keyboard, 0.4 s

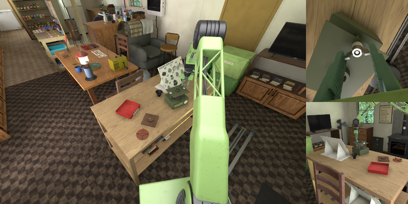R 309 710 988, 0 100 0, 96 0 -29, 40. Base. Head -8 43. Camera 892, 0 68 73, 100 0 0

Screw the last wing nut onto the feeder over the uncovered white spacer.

> e35 x10
